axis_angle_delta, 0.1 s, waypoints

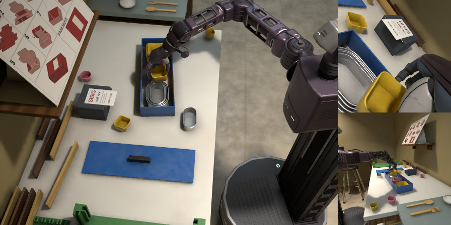R 532 -334 110, 0 0 -100, 100 10 0, 39, tips 13 4 104, 13 73 106, 5 38 53, -8 35 48, -18 35 43. Base. Camera 636 701 1196, -9 -60 -79, -99 14 0

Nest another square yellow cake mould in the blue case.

position: -0.1 -8.1 0.0; rotation: 0.00 0.01 -1.00 4.9; gripper: 2.4; thumb: 0.1 2.1 -0.2; index: 0.1 -2.1 -0.2; middle: 0.0 0.0 0.0; ring: 0.0 0.0 0.0; little: 0.0 0.0 0.0
base: 0.0 0.0 0.0
